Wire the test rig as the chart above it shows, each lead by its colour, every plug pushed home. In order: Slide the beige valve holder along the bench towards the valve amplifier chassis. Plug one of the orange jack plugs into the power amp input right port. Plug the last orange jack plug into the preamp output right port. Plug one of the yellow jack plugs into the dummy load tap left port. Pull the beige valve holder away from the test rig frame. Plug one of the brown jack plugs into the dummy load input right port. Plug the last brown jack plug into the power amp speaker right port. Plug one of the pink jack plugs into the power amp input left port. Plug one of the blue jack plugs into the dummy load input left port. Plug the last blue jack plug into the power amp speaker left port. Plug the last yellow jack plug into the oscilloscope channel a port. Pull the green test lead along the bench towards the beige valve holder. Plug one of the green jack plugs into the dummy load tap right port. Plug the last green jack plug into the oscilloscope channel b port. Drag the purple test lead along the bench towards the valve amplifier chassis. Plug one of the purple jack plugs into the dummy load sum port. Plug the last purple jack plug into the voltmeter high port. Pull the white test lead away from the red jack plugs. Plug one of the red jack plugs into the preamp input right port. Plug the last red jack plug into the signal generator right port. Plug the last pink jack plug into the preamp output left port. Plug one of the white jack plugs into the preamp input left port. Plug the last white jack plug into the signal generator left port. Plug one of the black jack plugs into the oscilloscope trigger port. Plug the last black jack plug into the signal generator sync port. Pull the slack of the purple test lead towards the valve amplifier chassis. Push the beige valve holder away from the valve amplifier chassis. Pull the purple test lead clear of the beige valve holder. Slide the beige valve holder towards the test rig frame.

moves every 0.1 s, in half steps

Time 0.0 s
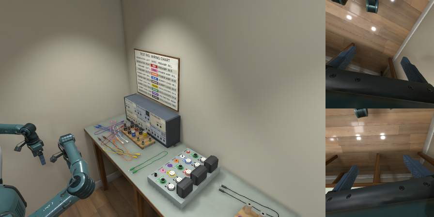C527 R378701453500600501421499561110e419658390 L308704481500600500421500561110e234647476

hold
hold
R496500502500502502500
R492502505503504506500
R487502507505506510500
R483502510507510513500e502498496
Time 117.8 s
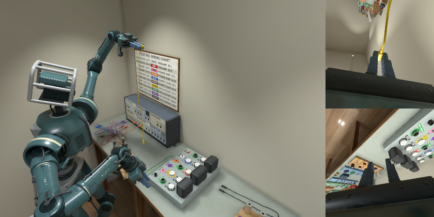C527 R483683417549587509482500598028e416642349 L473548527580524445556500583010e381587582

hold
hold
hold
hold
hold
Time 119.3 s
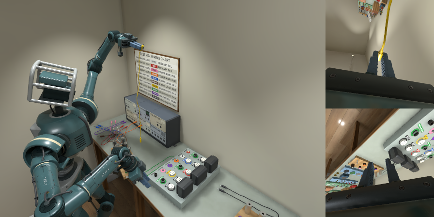C527 R483683417549587509482500598028e416642349 L473548527580524445556500583010e381587582

hold
hold
hold
hold
hold
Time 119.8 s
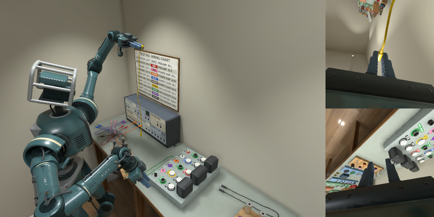C527 R483683417549587509482500598028e416642349 L473548527580524445556500583010e381587582

hold
hold
hold
hold
hold
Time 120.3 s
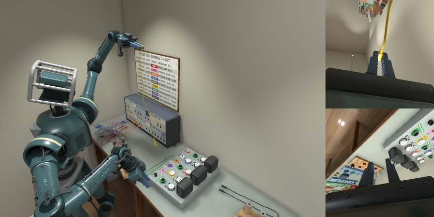C527 R483683417549587509482500598028e416642349 L473548527580524445556500583010e381587582

hold
hold
hold
hold
hold
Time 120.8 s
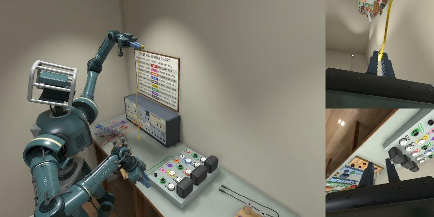C527 R483683417549587509482500598028e416642349 L473548527580524445556500583010e381587582

hold
hold
hold
hold
hold
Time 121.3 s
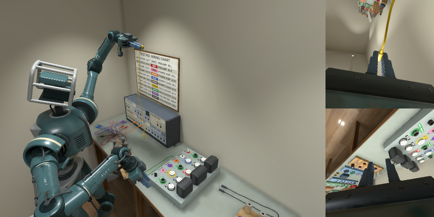C527 R483683417549587509482500598028e416642349 L473548527580524445556500583010e381587582

hold
hold
hold
hold
hold
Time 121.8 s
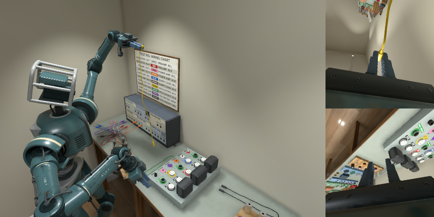C527 R483683417549587509482500598028e416642349 L473548527580524445556500583010e381587582

hold
hold
hold
hold
hold
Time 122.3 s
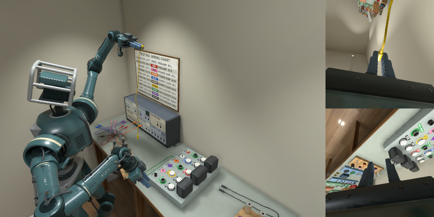C527 R483683417549587509482500598028e416642349 L473548527580524445556500583010e381587582

hold
hold
hold
hold
hold
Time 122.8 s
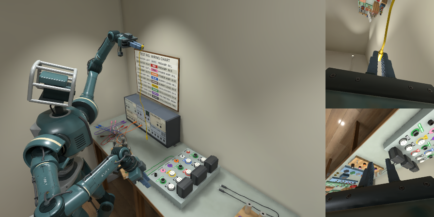C527 R483683417549587509482500598028e416642349 L473548527580524445556500583010e381587582

hold
hold
hold
hold
hold
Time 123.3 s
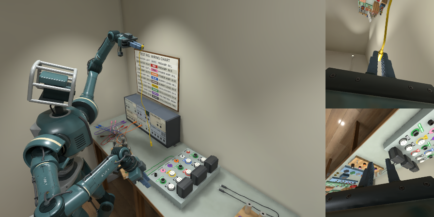C527 R483683417549587509482500598028e416642349 L473548527580524445556500583010e381587582

hold
hold
hold
hold
hold
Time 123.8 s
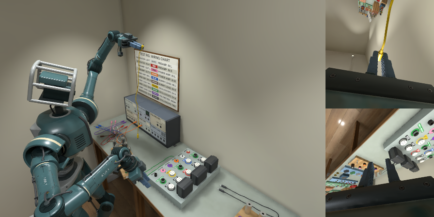C527 R483683417549587509482500598028e416642349 L473548527580524445556500583010e381587582

hold
hold
hold
hold
hold
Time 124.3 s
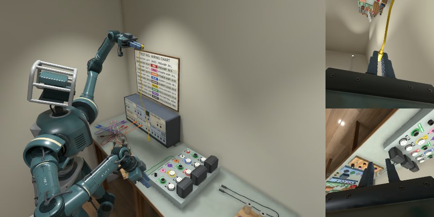C527 R483683417549587509482500598028e416642349 L473548527580524445556500583010e381587582

hold
hold
hold
hold
hold
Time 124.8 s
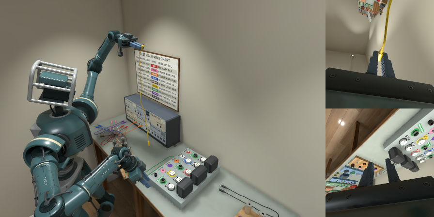C527 R483683417549587509482500598028e416642349 L473548527580524445556500583010e381587582

hold
hold
hold
hold
hold
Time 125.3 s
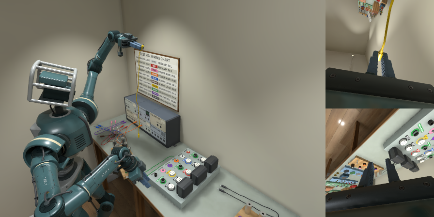C527 R483683417549587509482500598028e416642349 L473548527580524445556500583010e381587582

hold
hold
hold
hold
hold
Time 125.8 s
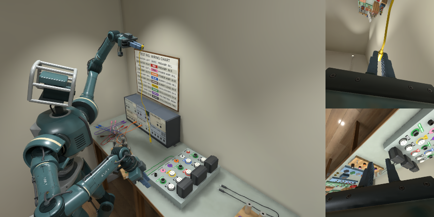C527 R483683417549587509482500598028e416642349 L473548527580524445556500583010e381587582

hold
hold
L504508502
L509518505
L515530511500500502500
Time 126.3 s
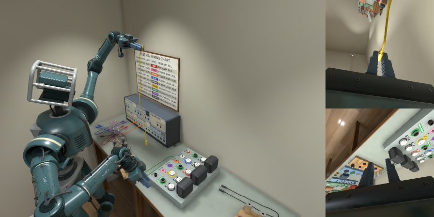C527 R483683417549587509482500598028e416642349 L473550527580524445556500583010e381587583

L519540514
L524546518502500502500
L524550518
L524552516502502502500
L526552518
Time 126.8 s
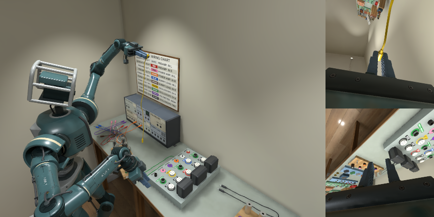C527 R483683417549587509482500598028e416642349 L479563532579526445557500582010e383594588

L526550518502500502500
L524550516502500504500
L524550516
L526552518
L526552518502500502500
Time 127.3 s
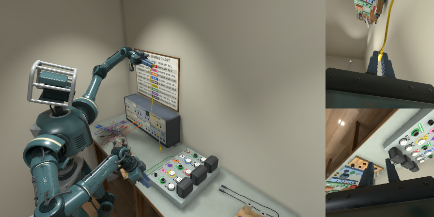C527 R483683417549587509482500598028e416642349 L486577536579528445557500582010e385600592

L524550516
L524548516500500504500
L521544514
L515534513502500502500
L509520507
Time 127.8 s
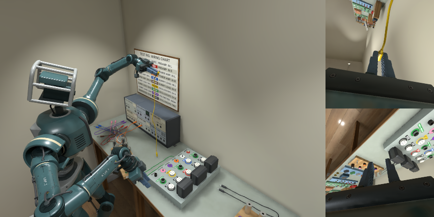C527 R483683417549587509482500598028e416642349 L492589540578531445558500582010e387605595

L504510504
hold
hold
hold
hold
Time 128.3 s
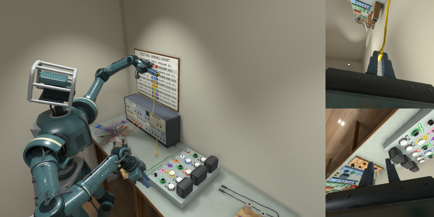C527 R483683417549587509482500598028e416642349 L493591541578531445558500582010e387606595

hold
hold
hold
hold
hold
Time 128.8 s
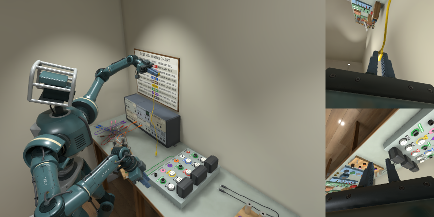C527 R483683417549587509482500598028e416642349 L492591541578531445558500582010e387606595

L491504491502500504500
L480508478505500508500
L464516461509500515500
L451524450516500521500
L445530447518500522500
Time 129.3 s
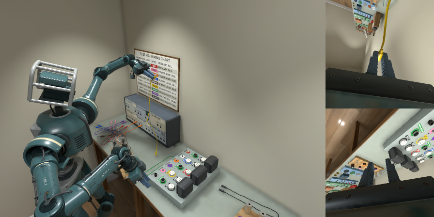C527 R483683417549587509482500598028e416642349 L485594533574543448558500582010e384601593

L443536447516498523500
L446548457514496521500
L449558471512496519500
L452568480510496517500
L455574486509494513500
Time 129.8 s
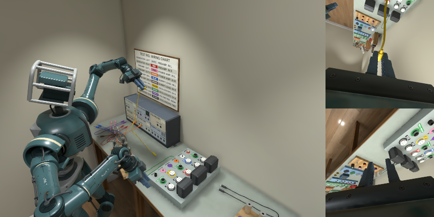C527 R483683417549587509482500598028e416642349 L471608523566562457555500584010e379596591

L455576488507494513500
L455578492507494515500
L460578504510492517500
L466576519512490517500
L471574537512488521500
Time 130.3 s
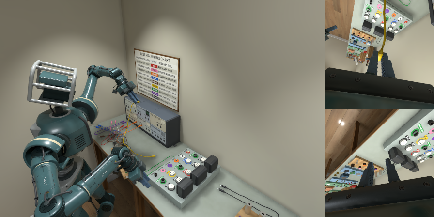C527 R483683417549587509482500598028e416642349 L459629522559574468548500588010e374599593

L474572549512486525500
L477572554512484525500e493510507
L477572554512484525500
L475572555513484527500
L475572557511484527500
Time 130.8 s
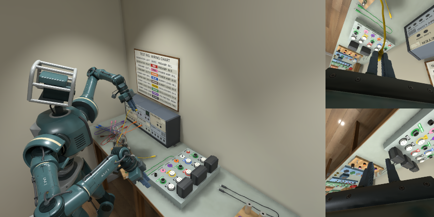C527 R483683417549587509482500598028e416642349 L452649536543589484535500594010e373603596

L475572557509484527500
L475570555508484525500
L483570552508482521500
L490570549505478516500
L505572550503474506500
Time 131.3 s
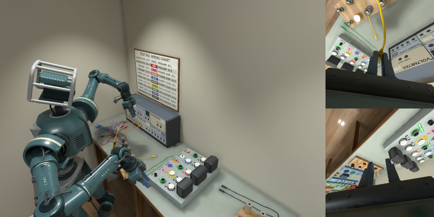C527 R483683417549587509482500598028e416642349 L446669551524597495519500598010e374609599

L516572547500472496500e495532514
L522574544499470490500e497526510
L524572544501468488500
L524570544501468488500
L526572544501468488500
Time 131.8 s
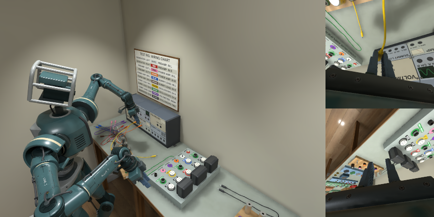C527 R483683417549587509482500598028e416642349 L452690563531595503490500600010e374617602

L530572537503468488500
L531566529503468490500
L530550519501474494500e537538505
L525536510502480496500e545488492
L524528500502484496500e553468485
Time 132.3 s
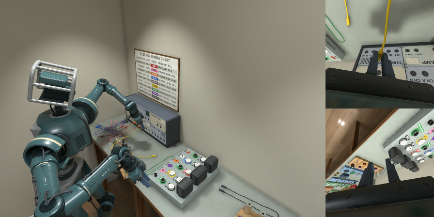C527 R483683417549587509482500598028e416642349 L459706571536592514464500593010e383626603

L524530498500482498500e558468481
L532542501500476498500e578468471
L542556502500470496500e595480461
L542560500500470496500
L538558502500472498500
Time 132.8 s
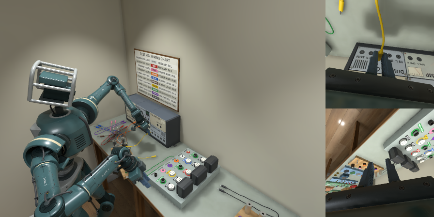C527 R483683417549587509482500598028e416643349 L469718571534591524443500582010e405620595

L533554509500480498500
L527550514500490498500e546514476
L524544516500496498500e542510474
L522538516e532510479
L515528513
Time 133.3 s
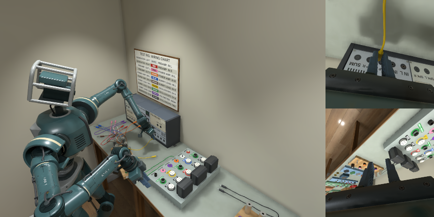C527 R483683417549587509482500598028e416642349 L476731575532591527435500576010e419624588

L509518509
L504508504
hold
L500500500
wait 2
L498502504
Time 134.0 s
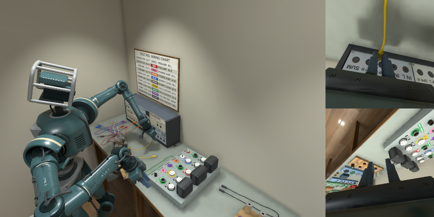C527 R483683417549587509482500598028e416643349 L478734576532591527435500576010e420626587

L499502510500500502500
L500502518
L500502522
L502502520
L505502516500500502500
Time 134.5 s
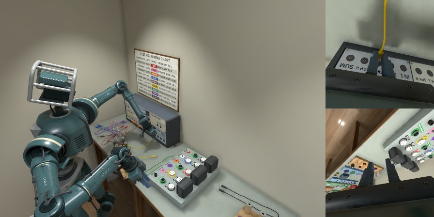C527 R483683417549587509482500598028e416643349 L477735581531591527435500576010e419626588

L509500515
L513500513
L513500509
L511500509
L509500507e507496493
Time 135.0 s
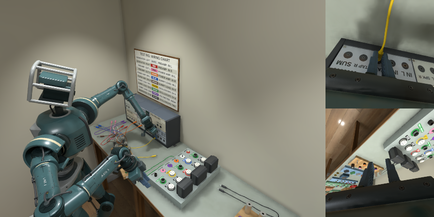C527 R483683417549587509482500598028e416643349 L480735584530591527435499576010e420626587

hold
L507500505502498498500
hold
hold
L509500507
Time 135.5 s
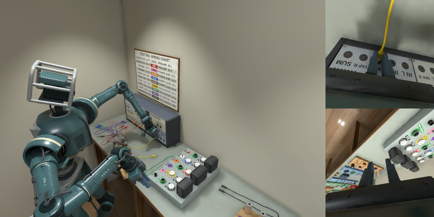C527 R483683417549587509482500598028e416642349 L480735584530591527434499575010e421625586

L513500511
L517500514e509498491
L520500516e511496489
L517500514e509498491
hold
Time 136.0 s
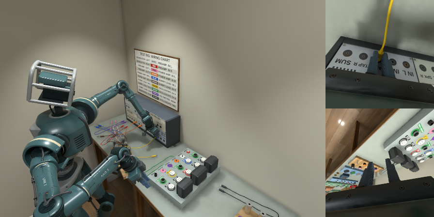C527 R483683417549587509482500598028e416642349 L481735585529592527434499575010e422625585

hold
L518502516
L522502518
Le509500491
L522502520
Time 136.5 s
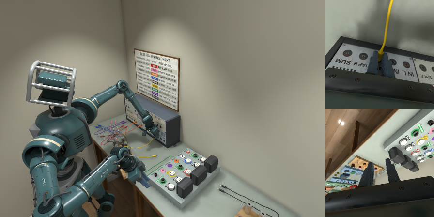C527 R483682416549587509482500598028e416643349 L481735585529592526434499575010e423624584

hold
hold
L511500509
L500500502
L498500498
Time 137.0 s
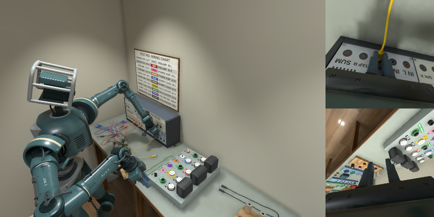C527 R483683417549587509482500598028e416643349 L481735585530591527434499575010e423624584

L500500498502500498515
hold
L500500500
hold
L498500500
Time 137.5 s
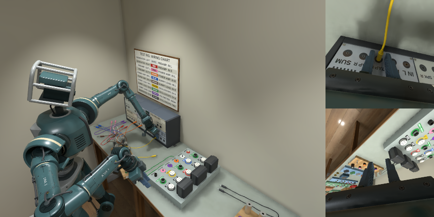C527 R483683417549587509482500598028e416643349 L481735585531591528434499575025e423624584

L496494496
L491486493498500502500
L485474487
L476464482498500502500
L472452478498500502500
